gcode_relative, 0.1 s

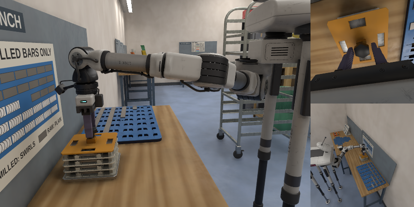R 782 305 129, 0 0 -100, 27 -96 0, 46. Base. Camera 462 926 377, 17 -95 -24, -99 -17 -3

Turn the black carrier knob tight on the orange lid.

G91 G1 X0.0 Y-0.1 Z0.0 A0.2 B0.1 C11.8 S46.4
